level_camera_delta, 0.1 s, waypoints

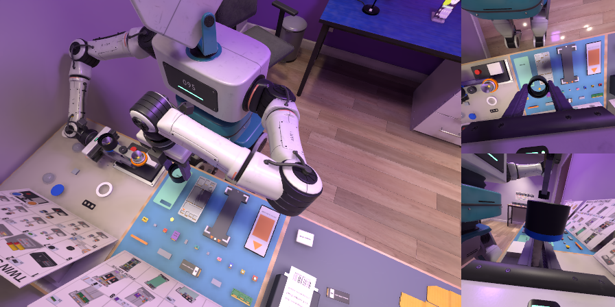R -346 741 389, 89 8 -45, -45 0 -89, 20. L -142 597 282, 1 100 0, 88 -1 -48, 53. Base. Camera 826, 1 87 49, 100 -2 0

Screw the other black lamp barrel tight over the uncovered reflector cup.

R500505500501500500495 L471497517500494501491 B500500500
